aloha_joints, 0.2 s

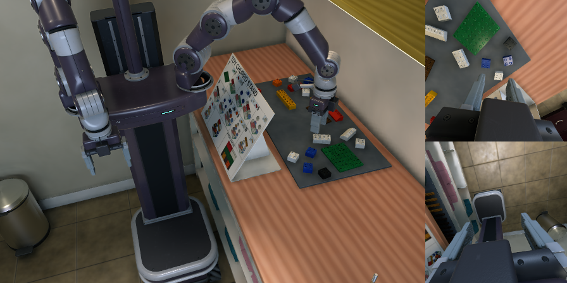R joints -11 6 19 128 0 27 11, 323 -134 224, 0 0 -100, 0 -100 0, 94. L joints 54 38 8 95 1 39 -18, 316 540 183, 1 -1 -100, 61 -79 1, 43. Torso joints 823. Base. Camera 1152 -14 975, -73 17 -66, 27 96 -6
[0.948, 0.667, 0.135, 1.665, 0.021, 0.672, -0.311, 0.46, -0.200, 0.101, 0.337, 2.238, 0.003, 0.466, 0.197, 1.00, 0.823, 0.000, 0.000, 0.000]

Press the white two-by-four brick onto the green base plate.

[1.037, 0.767, 0.154, 1.595, 0.002, 0.619, -0.225, 0.46, -0.200, 0.102, 0.337, 2.238, 0.001, 0.466, 0.199, 1.00, 0.823, 0.000, 0.000, 0.000]
